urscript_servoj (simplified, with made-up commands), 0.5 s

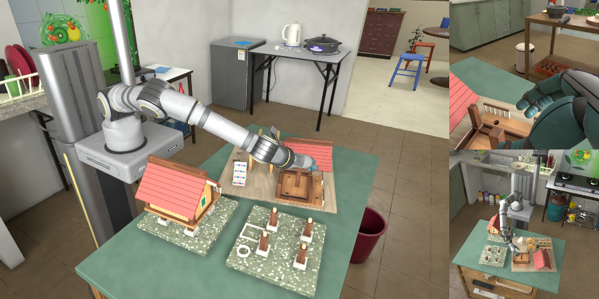R joints 16 66 39 62 26 34 -28, 644 202 125, -20 67 -72, 96 29 0, 40, tips 13 13 105, 18 66 106, 3 66 105. Torso joints 582. Base. Camera 839 -556 641, -46 72 -52, 84 54 -1
servoj([0.2860, 1.1543, 0.6732, 1.0826, 0.4607, 0.5910, -0.4816])
rq_move(127)
set_thumb([0.013, 0.013, 0.105])
set_index([0.018, 0.066, 0.106])
set_middle([0.003, 0.066, 0.105])
set_torso([0.582])
set_base([0.000, 0.000, 0.0000])

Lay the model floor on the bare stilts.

servoj([0.2561, 1.2197, 0.6882, 1.0881, 0.4626, 0.5261, -0.5243])
rq_move(173)
set_thumb([0.013, 0.019, 0.104])
set_index([0.018, 0.057, 0.105])
set_middle([0.003, 0.060, 0.104])
